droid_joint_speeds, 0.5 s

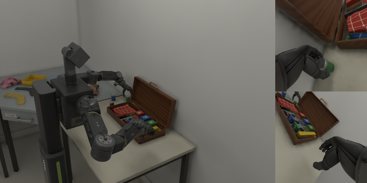R joints 102 110 -117 139 66 -34 12, 371 -315 147, 19 9 -98, 89 41 21, 43, tips 12 12 104, 18 67 105, 3 68 105, -11 68 102, -24 69 92. L joints 76 35 -93 23 133 -59 -73, 660 374 53, 0 0 -100, -71 71 0, 47, tips 13 -10 104, 18 -69 105, 3 -70 105, -10 -70 102, -24 -72 92. Torso joints 713. Base. Camera -394 -1358 1048, 50 75 -42, 84 -55 2

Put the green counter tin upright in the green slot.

[0.00, 0.00, 0.00, 0.00, 0.00, 0.00, 0.00, 0.46, 0.000, 0.000, 0.000, 0.000, 0.000, 0.000, 0.000, 0.000, 0.000, 0.000, 0.000, 0.000, 0.000, 0.000, 0.000, 0.00, 0.00, 0.00, -0.01, 0.00, 0.00, 0.00, 0.55, 0.001, -0.020, -0.001, 0.000, 0.012, 0.000, 0.000, 0.008, 0.000, 0.000, 0.009, 0.000, 0.000, 0.010, 0.000, 0.000, 0.000, 0.000, 0.000]
